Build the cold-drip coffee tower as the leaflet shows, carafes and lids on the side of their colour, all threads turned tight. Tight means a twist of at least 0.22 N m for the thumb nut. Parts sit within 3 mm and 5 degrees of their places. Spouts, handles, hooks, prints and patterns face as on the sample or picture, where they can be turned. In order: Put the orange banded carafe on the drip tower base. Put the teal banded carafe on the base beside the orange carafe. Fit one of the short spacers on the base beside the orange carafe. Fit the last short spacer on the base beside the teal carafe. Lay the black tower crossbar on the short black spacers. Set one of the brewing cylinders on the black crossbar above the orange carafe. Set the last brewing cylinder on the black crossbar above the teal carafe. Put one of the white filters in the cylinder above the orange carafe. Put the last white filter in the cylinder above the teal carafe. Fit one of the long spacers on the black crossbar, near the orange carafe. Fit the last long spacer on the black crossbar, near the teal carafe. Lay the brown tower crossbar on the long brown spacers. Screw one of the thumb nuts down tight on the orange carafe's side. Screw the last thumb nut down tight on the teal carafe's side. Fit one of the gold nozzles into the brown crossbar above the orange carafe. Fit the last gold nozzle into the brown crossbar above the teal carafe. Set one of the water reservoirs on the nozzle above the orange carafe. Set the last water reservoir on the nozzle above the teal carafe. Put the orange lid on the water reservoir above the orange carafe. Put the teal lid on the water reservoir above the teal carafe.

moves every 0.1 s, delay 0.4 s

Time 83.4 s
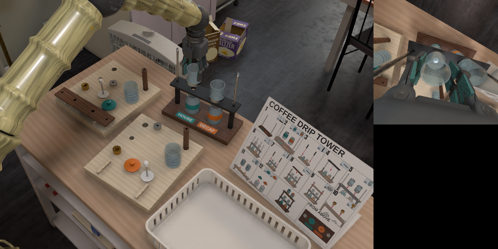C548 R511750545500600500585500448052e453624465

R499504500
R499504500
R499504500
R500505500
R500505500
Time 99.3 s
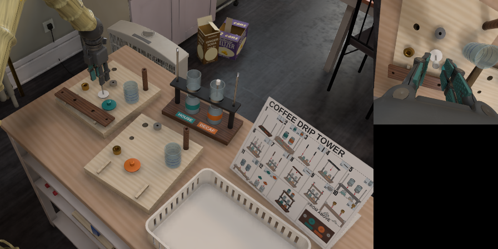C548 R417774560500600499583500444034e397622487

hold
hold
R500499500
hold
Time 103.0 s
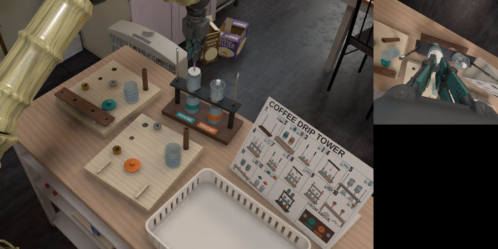C548 R511729545500600500585500448011e449613460

R499503500
R499505500
R499505500
R499504499
R499503499
R499504500
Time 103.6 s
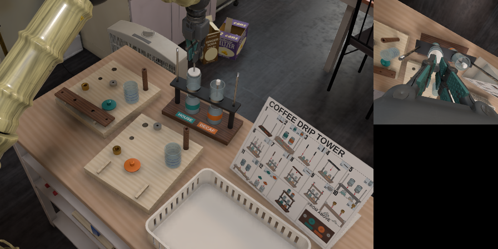C548 R511730545500600500585500448011e449613460

R499504500
hold
R500500500
hold
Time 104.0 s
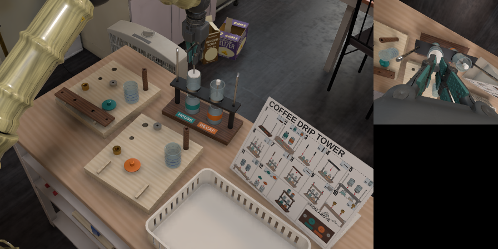C548 R510732545500600500585500448011e450614460

hold
R499502500
R499507500
R499517500
R500525500
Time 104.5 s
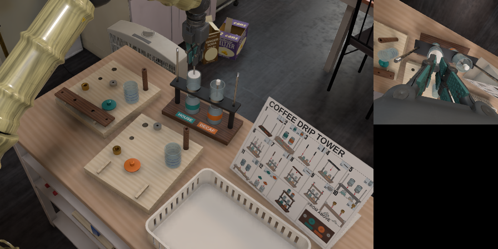C548 R511733545500600500585500448011e450615461

R500526500
R500521500
R499516500
R499510500
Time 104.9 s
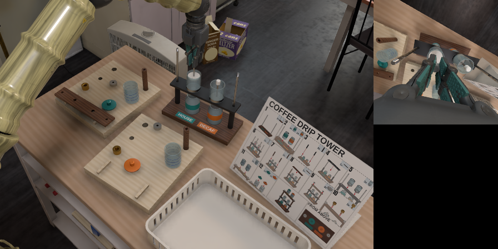C548 R510737545500600500585500448011e450616462

R499505500
R499502499
hold
R500500500
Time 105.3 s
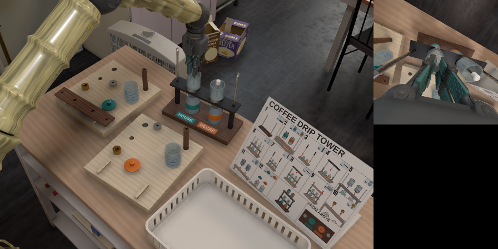C548 R511747545500600500585500448011e452622464

hold
R499500500
R499500500500500500516
R499499500
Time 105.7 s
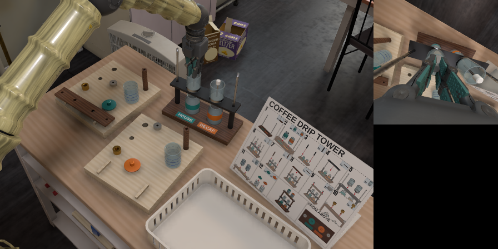C548 R511748545500600500585500448011e452623465

hold
hold
R499498500
R500497500
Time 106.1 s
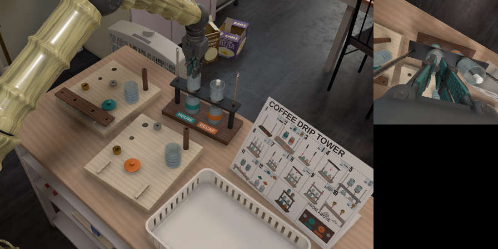C548 R511749545500600500585500448012e452623465

R500494500
R499487499
R498481497
R497482485
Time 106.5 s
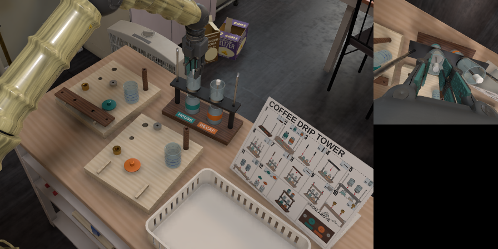C548 R510748545500600500585500448027e452623465

R495488471500500500513
R494500457500501500500
R494512449
R493520445499501500500
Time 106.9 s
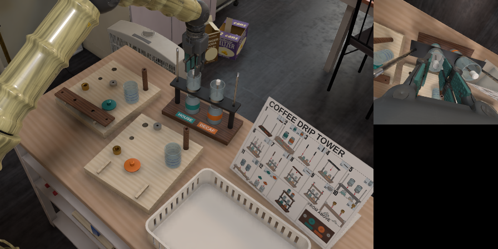C548 R511744544500600500585500448027e452619463

R492523445499501500500
R492524446500502500500
R492524448
R493523455499501501500
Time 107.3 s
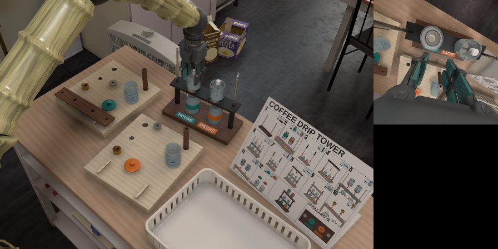C548 R509743527500600500585500447040e452609454

R495523464
R497520477
R497515488
R498509495
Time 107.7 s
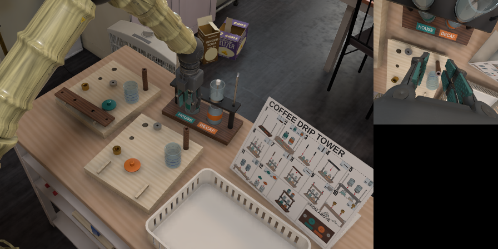C548 R506754504501600501584500445040e456604445

R499504498
R499501500
hold
hold
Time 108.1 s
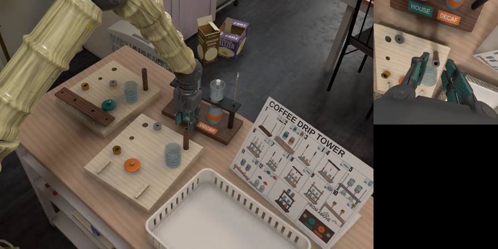C548 R505763493500600500583500445040e460605443

hold
R499503500
R499508500
R500516500
R500523500
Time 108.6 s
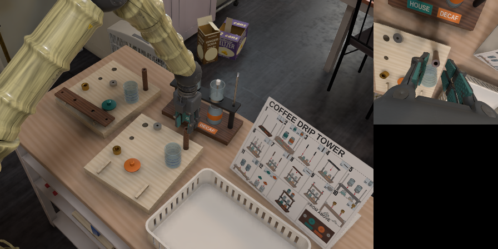C548 R505764492500600500583500445040e460606443

R500522500
R500517500
R499509500
R499504499500500499469
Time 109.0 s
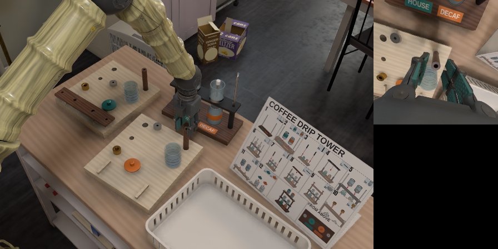C548 R504769492500600499583500445040e462609445

hold
R499499500
hold
hold
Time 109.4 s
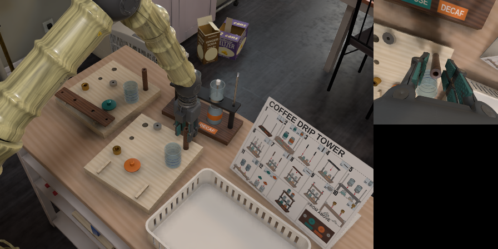C548 R505776492500600499583500445040e464614448

hold
hold
R500497500
R500494500
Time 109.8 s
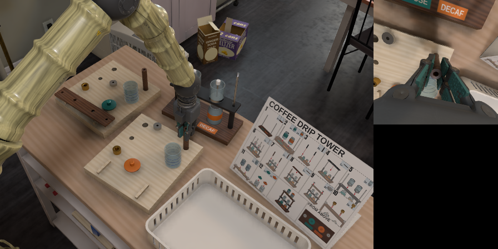C548 R504776492500600499583499445016e463614448

R499487500
R499480500
R499474500
R500469501
R504464503
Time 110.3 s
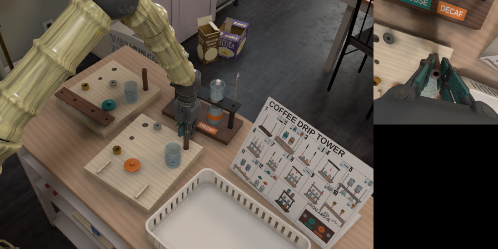C548 R505774492500600499583499445016e463613448

R511458507
R519454513
R525451517
R530449519500499500500
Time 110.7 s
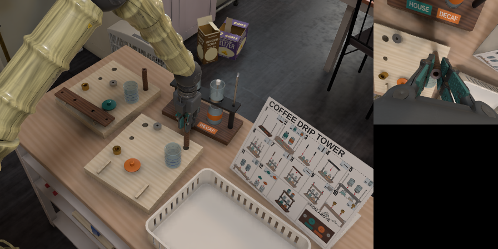C548 R505762492500600500583499445016e460606444

R532449521
R533449522500499500500
R533450522500499500500
R532451522500499500500
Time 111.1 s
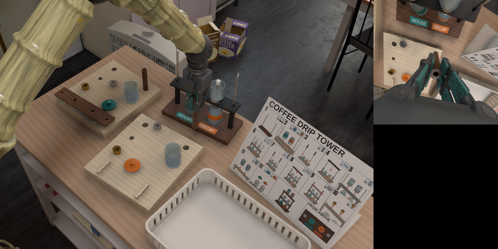C548 R514742498500600499583500445016e457598438

R532451522
R531453521500499499500
R530457520
R526464518
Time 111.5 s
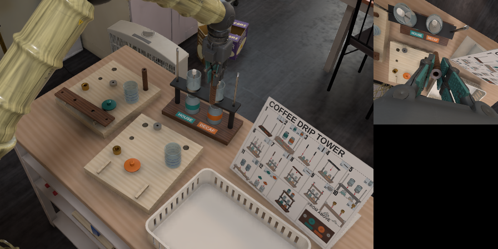C548 R528719508500600499584500446016e458597435

R522474515
R516490511
R510502507
R504508504
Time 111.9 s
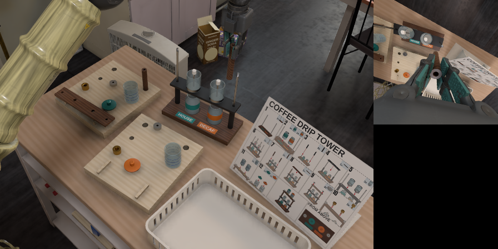C548 R542699517500600499585500447016e461601437

R501507501
R499504500
R498502500
hold
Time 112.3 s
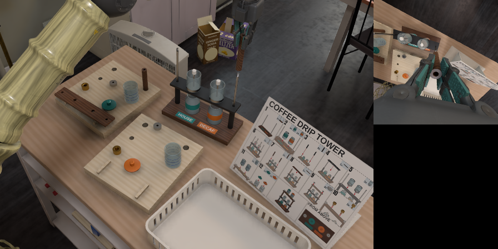C548 R548696521500600499585500447016e464607441

hold
hold
hold
hold
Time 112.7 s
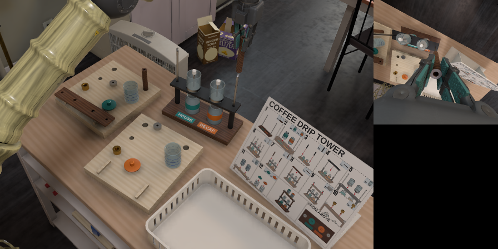C548 R548698521500600499585500447016e464608441

hold
R499498499
hold
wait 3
R499501500
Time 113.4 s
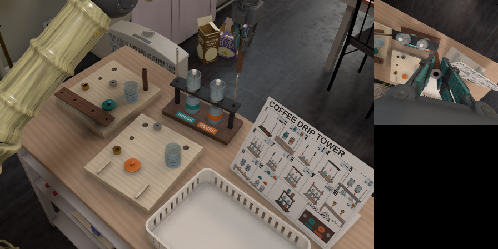C548 R548698521500600499585500447016e464608441

R499502500500499500500
R499504500
R499504500500500500500
R499505500
R499504500
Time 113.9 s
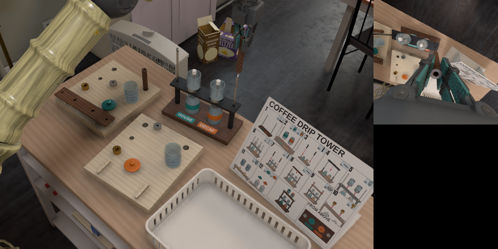C548 R548698521500600499585500447016e464608441

R499504500
R499504500
R499505499
R499504500
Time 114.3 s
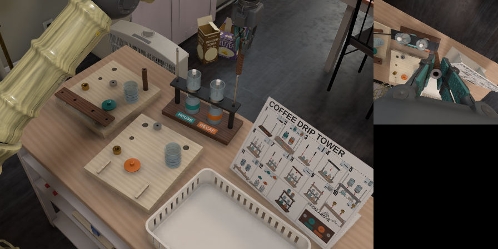C548 R548700521500600499585500448016e465609442

R499504500
R499504500
R499504500
hold
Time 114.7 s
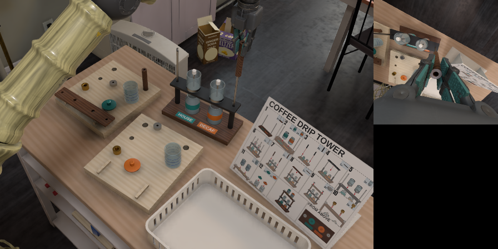C548 R548703521500600499585500448016e465610442

hold
hold
R499503499
R499509499
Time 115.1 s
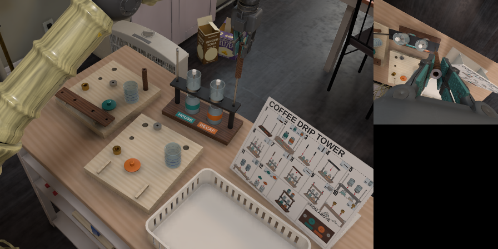C548 R548705521500600499585500448016e465610442

R499520500
R499531500
R499537500
R499538500
R499539500
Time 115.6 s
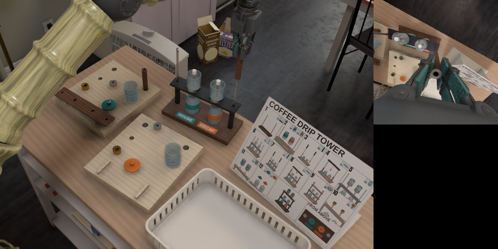C548 R548707521500600499585500448016e466611442

R499538500
R499533500
R499527500
R499518500
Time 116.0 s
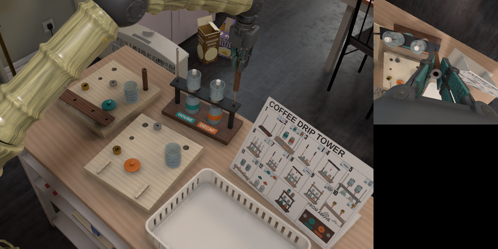C548 R548722521500600499585500448016e468617445

R499512500
R499505500
R499502500
R499500500
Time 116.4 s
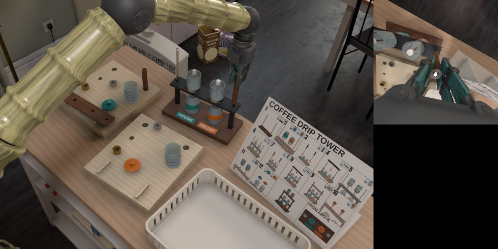C548 R548737521500600499585500448016e471624448

hold
hold
R499498500500500500517
hold
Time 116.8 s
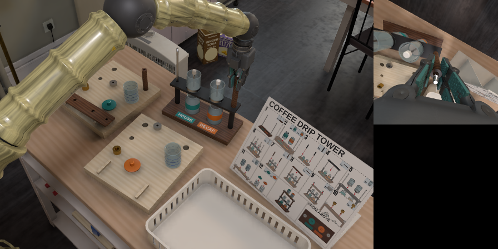C548 R548741521500600499585500448016e471626449

hold
hold
R499497500
R499492500
R499481500
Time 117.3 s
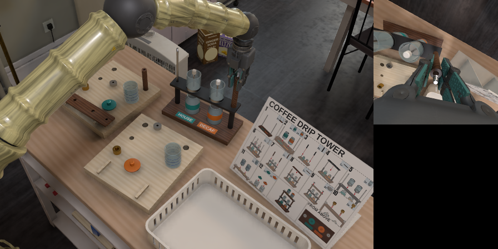C548 R548741521500600499585500448028e471626449

R498470499
R493459498
R486453496500500500507
R470461491
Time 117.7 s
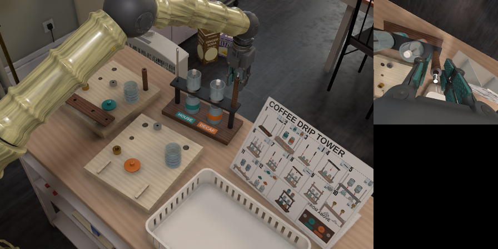C548 R548739521500600499585500448034e471625448

R455476486
R446495484
R442509486
R441520497499501501500
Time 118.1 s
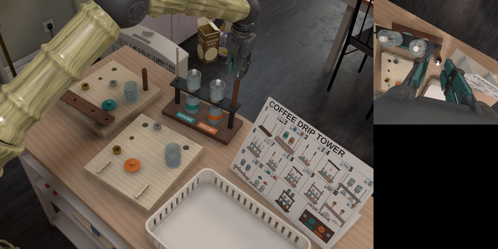C548 R546724521500600500585500448034e467615445

R442524509
R446526521
R449527530500501500500
R454526537
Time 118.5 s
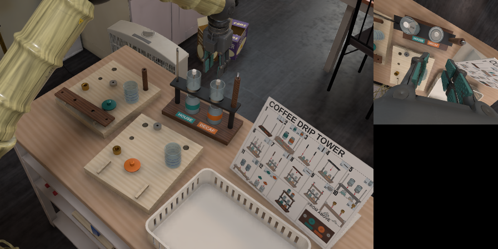C548 R524720514501600500585499448041e455598439

R458525541
R461526545
R464525547500501501500
R465525548
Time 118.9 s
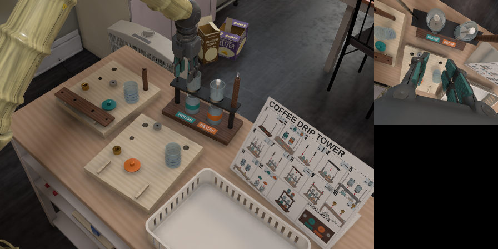C548 R500731521500600499584499446041e444596448

R465525548
R466524547
R468524545501501500500
R473524539
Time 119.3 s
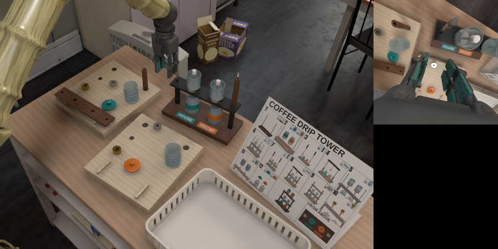C548 R483742540500600499584499445041e435606464

R478523531
R485520521
R492516512
R497510505
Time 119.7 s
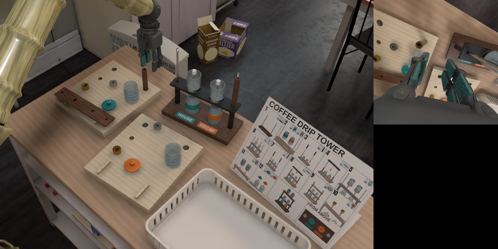C548 R468753561500600498583499445041e426620478

R499505502
hold
hold
hold
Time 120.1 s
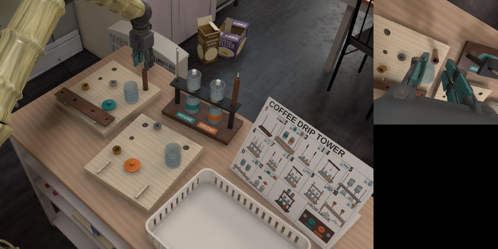C548 R460762571500600499583499444041e422630485

hold
hold
R501500499
hold
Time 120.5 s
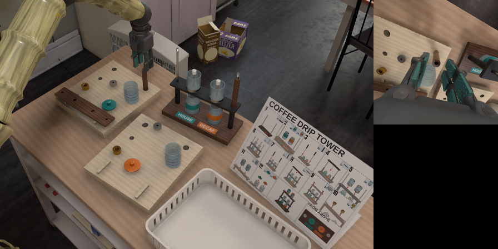C548 R460764571500600499583500445041e422631486

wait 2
R500504500
R500508500
R500516500
R500522500
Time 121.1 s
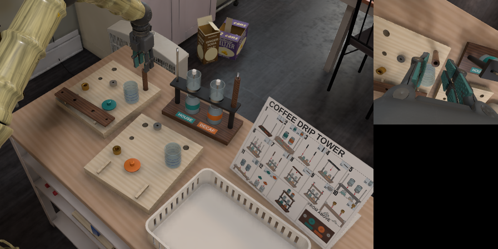C548 R460764571500600499583500445041e423631485

R499522500
R499517500
R499510500
R499505500501500499469
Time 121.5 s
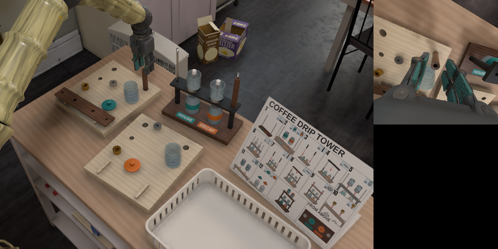C548 R461769571500600499583500445041e423634486

R500501500
R500499500500500500500
hold
hold
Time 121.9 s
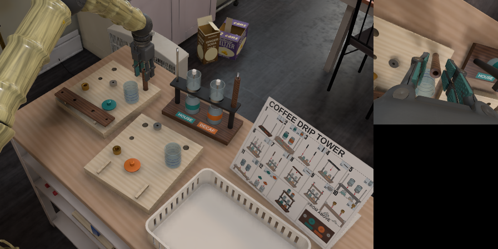C548 R460776571500600499583500445041e424639488

hold
hold
R499497499
R500493499
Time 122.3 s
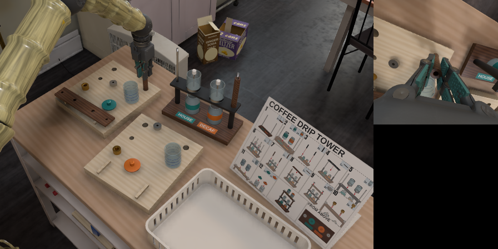C548 R460776571500600500583500445017e424639488

R500486500
R500479500
R499472500
R500466500
R504459497
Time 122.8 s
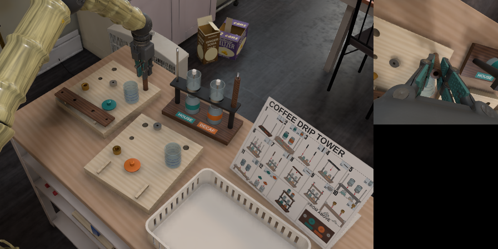C548 R461774571500600500583500445017e424638488

R509453495
R517446492
R522442488499499500500
R526440486
